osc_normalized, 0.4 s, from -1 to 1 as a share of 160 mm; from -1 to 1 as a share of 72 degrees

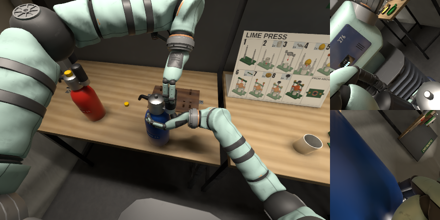R 431 122 173, 49 87 1, -87 49 0, 56, tips 10 4 104, 15 79 105, 1 65 106. L 422 67 277, -6 0 -100, 100 0 -6, 27, tips 13 -19 104, 18 -59 105, 3 -58 105. Base. Head 12 43. Camera 150 17 558, 60 15 -78, 21 -98 -3

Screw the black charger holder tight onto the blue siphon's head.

[0.000, 0.000, 0.000, 0.000, 0.000, 0.000, -0.03, 0.000, 0.000, 0.000, 0.000, 0.000, 0.000, 0.000, 0.000, 0.000, 0.011, 0.003, -0.001, -0.033, 0.016, -0.643, 0.71, -0.001, 0.034, 0.008, 0.000, -0.021, 0.003, -0.005, -0.010, 0.003, 0.000, 0.000, 0.000, 0.000, 0.000]
